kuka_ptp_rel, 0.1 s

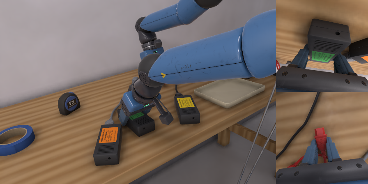R joints 49 18 57 4 -98 9, 329 -482 29, -20 32 -93, 85 52 0, 26. L joints -47 14 57 11 -36 -18, 431 -197 22, 31 -50 -81, 85 53 0, 62. Torso joints 819. Base. Camera 379 373 363, 5 -91 -42, -100 -1 -9

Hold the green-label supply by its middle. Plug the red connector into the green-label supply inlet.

R: PTP_REL {A1 -1.03, A2 -0.80, A3 4.03, A4 0.44, A5 -3.15, A6 1.28}
R: GRIP(0.0)
L: PTP_REL {A1 -0.24, A2 -0.43, A3 0.59, A4 -0.26, A5 -0.12, A6 0.42}
L: GRIP(52.0)
